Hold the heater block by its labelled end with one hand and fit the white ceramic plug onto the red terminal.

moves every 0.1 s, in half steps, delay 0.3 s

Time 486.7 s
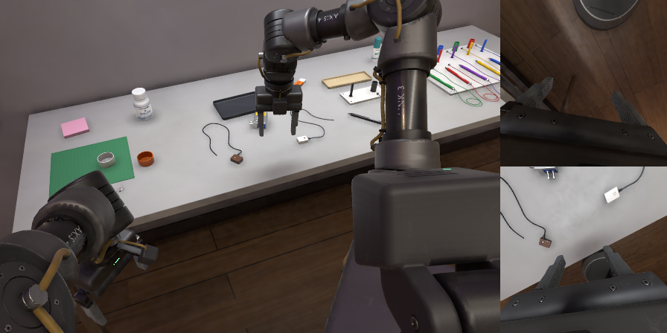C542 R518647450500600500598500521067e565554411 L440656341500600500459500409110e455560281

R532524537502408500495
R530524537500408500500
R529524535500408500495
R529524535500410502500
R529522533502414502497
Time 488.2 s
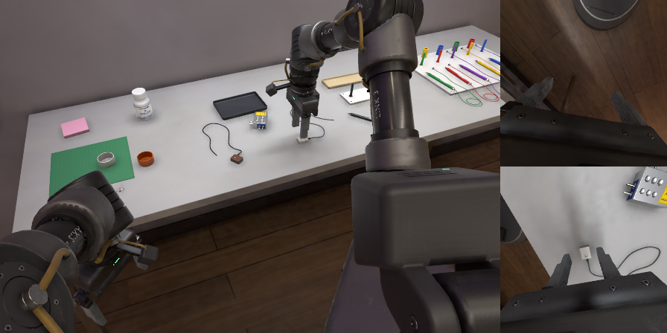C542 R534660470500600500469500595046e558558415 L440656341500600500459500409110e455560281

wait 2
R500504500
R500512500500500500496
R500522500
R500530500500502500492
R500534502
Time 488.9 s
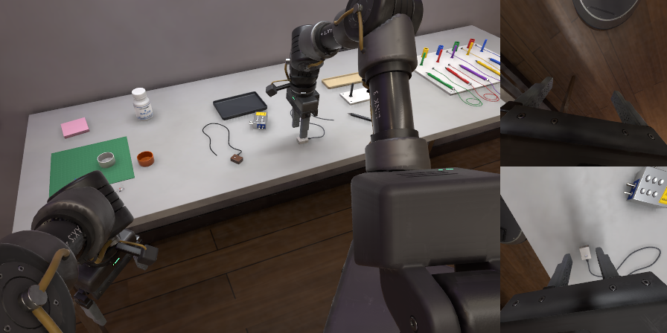C542 R534661470500600500469500595046e558559416 L440656341500600500459500409110e455560281

R500534502
R500526502
R500516500
R500508498
R500502498
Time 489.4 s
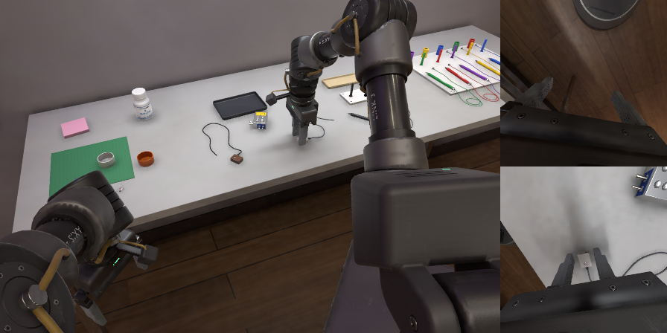C542 R534669470500600500470500595038e558563419 L440656342500600500459500409110e455560281

hold
R500500500500500500463
hold
hold
hold
hold
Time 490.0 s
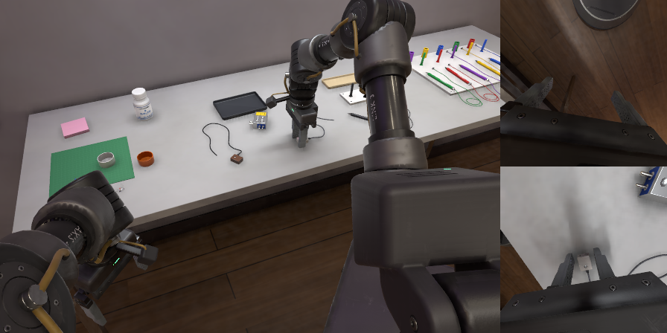C542 R534670470500600500470500595029e558564419 L440656342500600500459500409110e455560281

hold
R500490500 L504498502502496496500
R500478498 L508494506504492492495
R496460494500504500500 L515490515507486486500
R491444486500512500500 L525486521509478478489
R479434471498526500500 L533482527511472472500
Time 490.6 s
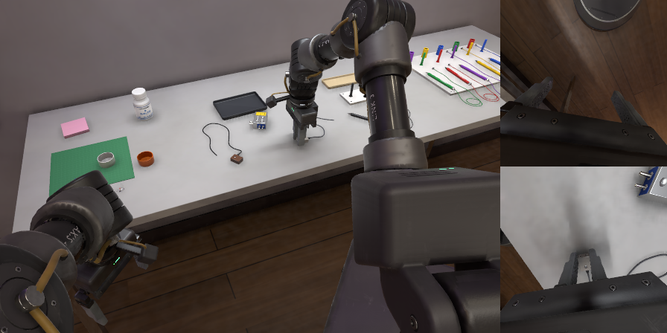C542 R534668470500600500470500595022e558563419 L441655342503600501461502408110e454561280

R466432455494542500500 L537478534513466469494
R453436438492558500500e525474477 L539476536515464465500
R445440426490570500500e533484483 L538476538515464465494
R441446420490574500500e532494491 L538476538515464465500
R441450418488576498500e520496493 L538474538515464465494
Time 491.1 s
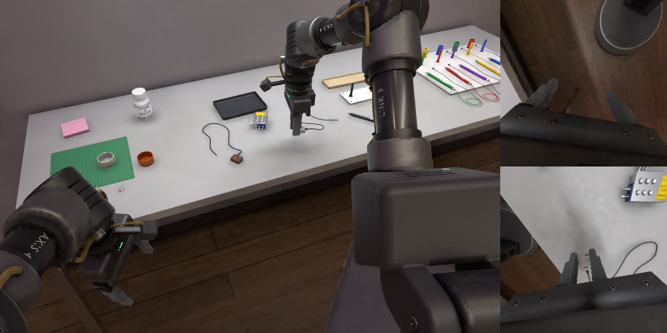C542 R527653462499600497498503600022e561554412 L449651350524596515488518402093e444566275

R439456415488578498500 L536474538515464465500
R436460413486580495500 L536474540515464465495
R434466411486582493500 L534472539515464465500
R436470411486582491500 L534472539515464465494
R434476409486584491500 L534472539515464465500
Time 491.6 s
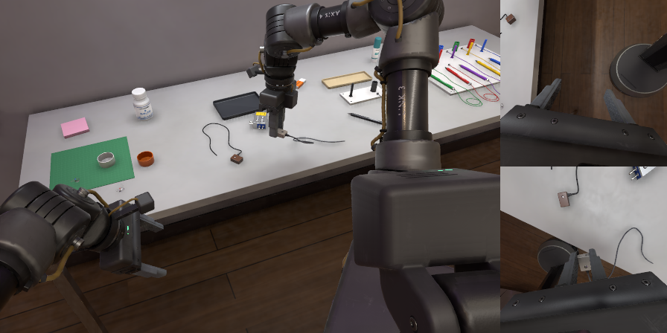C542 R512641441496599490561511578022e566552410 L458644360543582538526528408076e431577267

R434480409484584491500 L534472539515464465494
R434484411484582489500 L532470537515464465500
R437486415484578489500 L532472537515464465494
R445490426484568489500 L530472539517464465500
R455492438486556491500 L528472537515464467494
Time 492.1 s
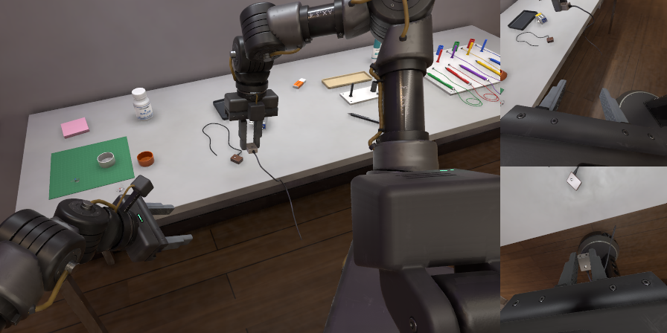C542 R496635418494598482598509517022e562553411 L467637370549561562562525426064e422591263

R466494455490544494500 L528470537515464467500
R475496467494530494500 L528472537515464467496
R487498481496518496500 L525474531513468469500
R492498492 L521480525511474474500
L515486519509482482500
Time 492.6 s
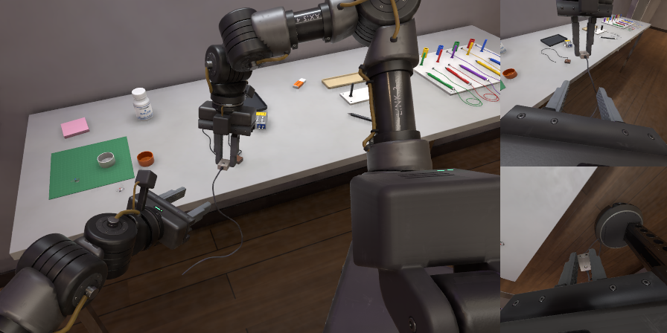C542 R485633404492597476596501470022e556554412 L474630380541537584587511453048e420605264

L509490512506488490500
L504494506
L502498500502498498500
hold
hold
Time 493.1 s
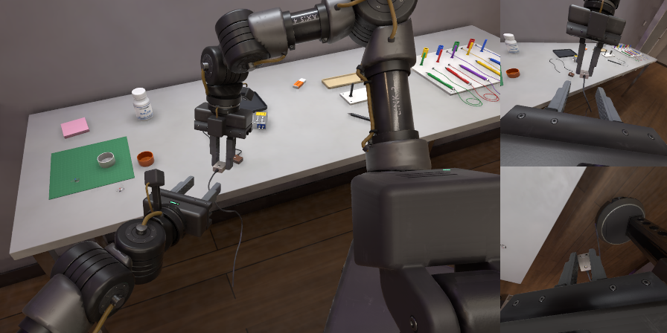C542 R484633403492597476595500467022e555554412 L478626384532526591594500467048e421611268

hold
L500500500
hold
hold
hold
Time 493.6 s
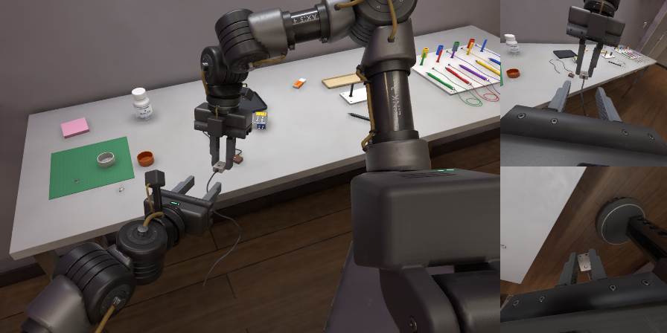C542 R484633403492597476595500467022e555554412 L478626384532525591594500467048e421611267

hold
L504502506
L505504516
L511508530
L514512541500500500494
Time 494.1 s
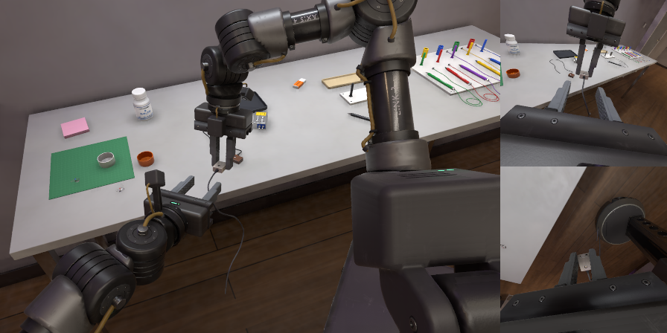C542 R484633403492597476595500467022e555554412 L478626384532525591594500467048e421611268

L518514549
L518514551500500500489
L516512543
L513510533
L507506518
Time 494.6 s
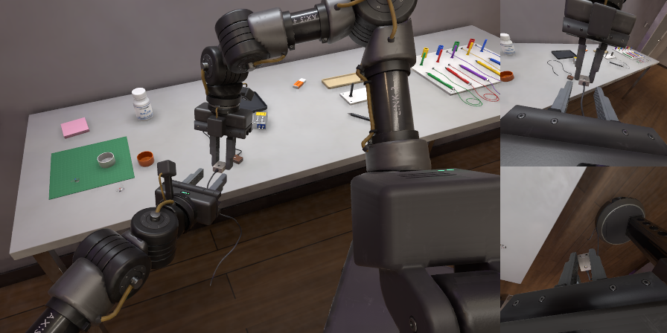C542 R484633403492597476595500467022e555554412 L481629395532526591594500467037e427614277

L504502510
hold
L500500500500500500497
L500500500
L500500500500500500464
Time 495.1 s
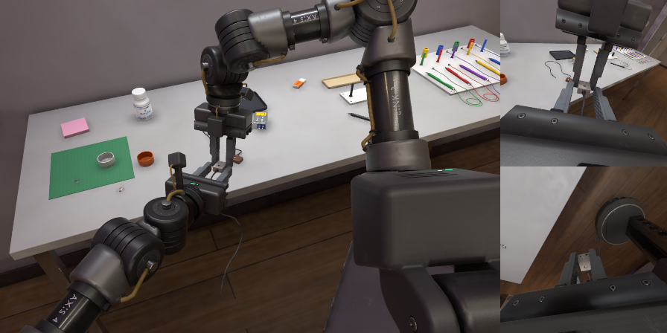C542 R484633403492597476595500467022e555554412 L483631400532526591594500467037e430615281

hold
hold
hold
hold
hold
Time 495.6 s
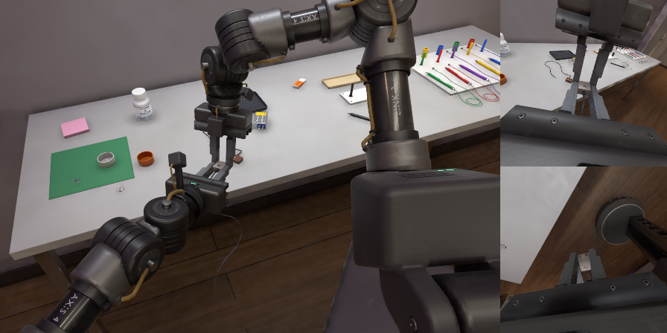C542 R484633403492597476595500467022e555554412 L483631400532526591594500467022e430615281

hold
R500500498500500500514
hold
hold
hold
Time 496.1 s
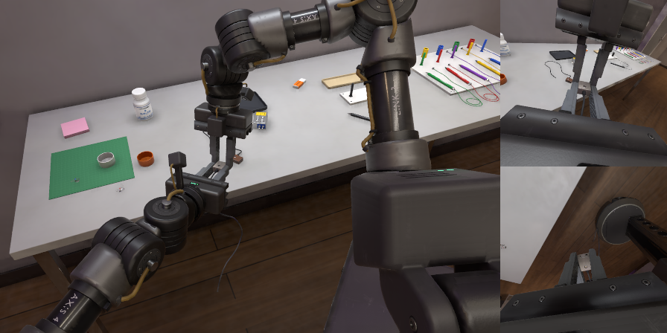C542 R484633403492597476595500467022e555554412 L483631400532526591594500467022e430615281

R502498502
R504498508
R507498518500504500500
R511500536500514496500
R516502557500528492504
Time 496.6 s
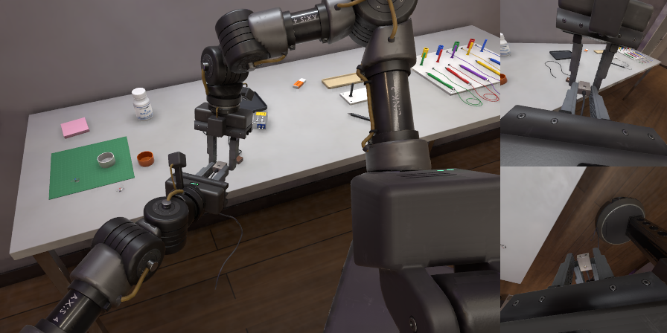C542 R484632403492597476595500467036e555554412 L483631400532526591594500467022e430615281

R519510575502546488500
R520518587505564484508
R522524595507580482500
R522528597509588480503
R522530597509592482500
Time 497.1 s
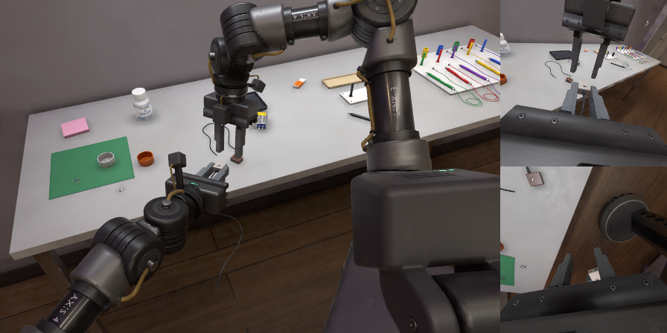C542 R488634419492598479580494440044e556556413 L483631400532526591594500467022e430615281

R520530599509594484503
R522528599509594486500
R522528599510592488504
R522530597510592490500
R520530599512594492503
